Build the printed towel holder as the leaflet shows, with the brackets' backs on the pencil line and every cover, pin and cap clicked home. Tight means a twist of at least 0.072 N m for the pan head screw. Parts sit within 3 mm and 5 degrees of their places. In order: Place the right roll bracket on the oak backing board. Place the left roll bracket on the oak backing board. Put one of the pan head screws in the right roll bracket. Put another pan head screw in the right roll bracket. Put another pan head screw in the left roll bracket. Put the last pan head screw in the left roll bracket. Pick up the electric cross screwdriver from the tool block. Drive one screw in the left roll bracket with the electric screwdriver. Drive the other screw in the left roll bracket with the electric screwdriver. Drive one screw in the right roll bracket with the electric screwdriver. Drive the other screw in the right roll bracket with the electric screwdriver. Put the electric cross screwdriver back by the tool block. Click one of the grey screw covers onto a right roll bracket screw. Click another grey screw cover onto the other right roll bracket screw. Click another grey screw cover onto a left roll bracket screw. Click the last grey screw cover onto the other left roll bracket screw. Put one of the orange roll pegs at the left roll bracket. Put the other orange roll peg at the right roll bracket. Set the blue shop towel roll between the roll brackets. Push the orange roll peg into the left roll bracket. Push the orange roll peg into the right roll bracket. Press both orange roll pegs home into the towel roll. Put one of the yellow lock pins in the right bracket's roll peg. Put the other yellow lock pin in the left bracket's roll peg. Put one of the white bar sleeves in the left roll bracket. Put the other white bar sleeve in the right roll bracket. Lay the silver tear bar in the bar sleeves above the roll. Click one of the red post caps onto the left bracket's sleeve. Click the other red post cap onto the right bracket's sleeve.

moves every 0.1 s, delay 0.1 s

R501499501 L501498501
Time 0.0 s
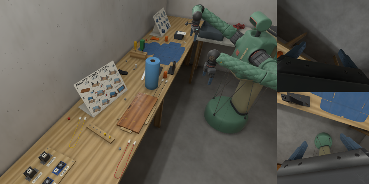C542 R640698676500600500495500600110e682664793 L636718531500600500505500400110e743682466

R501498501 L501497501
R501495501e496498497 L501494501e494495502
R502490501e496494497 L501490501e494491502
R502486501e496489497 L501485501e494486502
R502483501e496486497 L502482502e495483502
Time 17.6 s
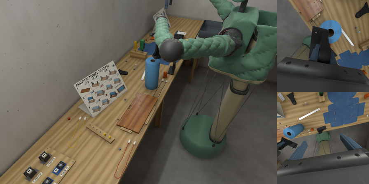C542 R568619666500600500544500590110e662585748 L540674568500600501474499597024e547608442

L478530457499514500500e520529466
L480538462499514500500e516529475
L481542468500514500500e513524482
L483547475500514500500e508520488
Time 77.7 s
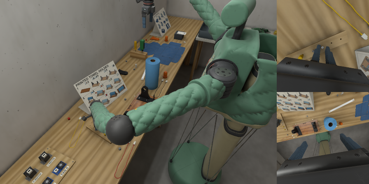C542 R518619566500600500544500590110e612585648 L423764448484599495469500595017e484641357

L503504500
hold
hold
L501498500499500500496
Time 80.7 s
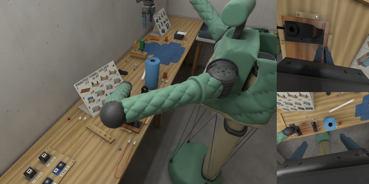C542 R518619566500600500544500590110e612585648 L476754480491598485413500550008e476642376

L511511498500493500500
L506510498500496500500
L503509499
hold
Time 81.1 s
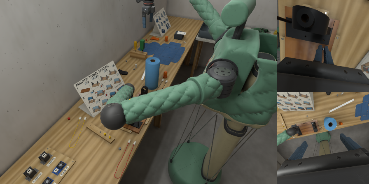C542 R518619566500600500544500590110e612585648 L479759480492598484410499544008e476646377

L501501500
hold
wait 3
L501499499
hold
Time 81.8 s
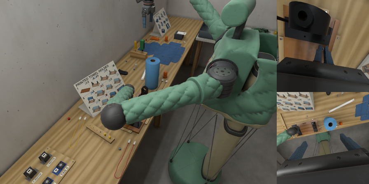C542 R518619566500600500544500590110e612585648 L479760480492598484410500544008e476646377

hold
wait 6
L499499496
L498500493
L497500491
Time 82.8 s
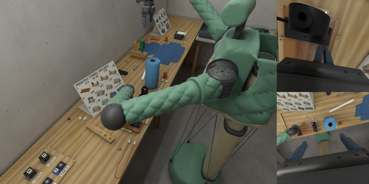C542 R518619566500600500544500590110e612585648 L478760479492598484410500544008e476646375

L497500491
L497500492
L498501493e499498502
L499502496e498499505
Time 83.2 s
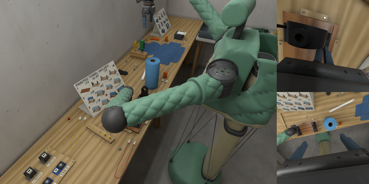C542 R518619566500600500544500590110e612585648 L476761475492598484410500544008e477645373

L500502499e498502505
L501502500e498504506
L501502500e498504506
L501501500e498503505
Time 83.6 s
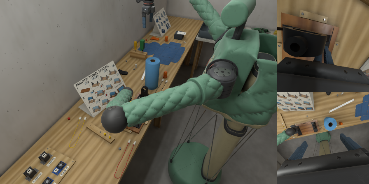C542 R518619566500600500544500590110e612586648 L476762474492598484410500544008e477646373

Le498502506
hold
hold
hold
